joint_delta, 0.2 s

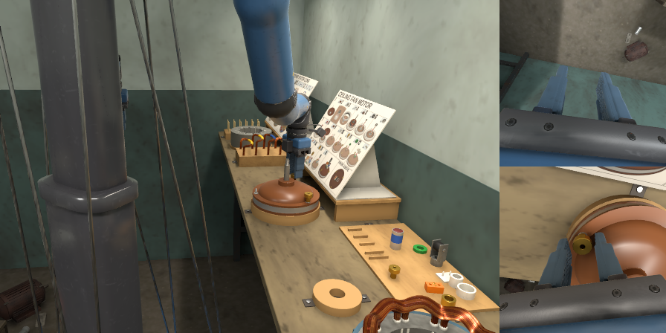R joints -14 29 57 0 -85 -137, 601 -90 89, -1 0 -100, -49 -87 1, 33. L joints 44 -7 126 1 -103 -2, 348 458 218, 19 18 -97, -67 74 1, 40. Torso joints 845. Base. Camera -520 -591 515, 81 49 -32, 52 -85 2

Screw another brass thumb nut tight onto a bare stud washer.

R500496506502501334484 B500500500
